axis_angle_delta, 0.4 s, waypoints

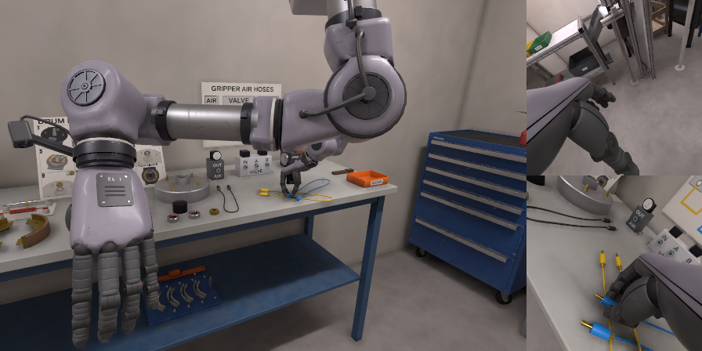R 37 -342 878, 3 7 -100, 84 -55 -1, 8, tips 15 33 124, 21 56 126, 5 56 125, -11 40 63, -27 38 57. L 285 451 1049, 21 0 -98, 58 -80 13, 96, tips 15 12 123, 26 -105 124, 5 -106 125, -16 -106 122, -40 -102 103. Base. Camera 79 724 1281, 5 -95 -30, -100 -6 3

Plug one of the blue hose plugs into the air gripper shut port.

right position: -1.7 -4.1 4.0; rotation: -0.57 0.04 -0.82 11.2; gripper: 0.0; thumb: 0.3 2.7 -1.1; index: -0.1 -1.4 -0.6; middle: 0.0 -1.2 -0.6; ring: 0.0 0.0 -0.5; little: 0.0 0.0 -0.3
left position: 0.0 0.0 0.0
base: 0.0 0.0 0.0
